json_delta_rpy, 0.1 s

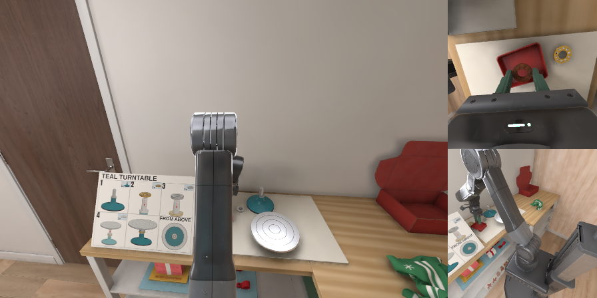R 560 -71 975, -2 21 -98, 98 -17 -6, 43. Base. Camera -76 -9 1554, 91 -9 -41, -10 -100 0

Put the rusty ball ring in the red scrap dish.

{"arm": {"position": {"x": 0.0, "y": 0.0, "z": -3.0}, "grip": 0.30}}
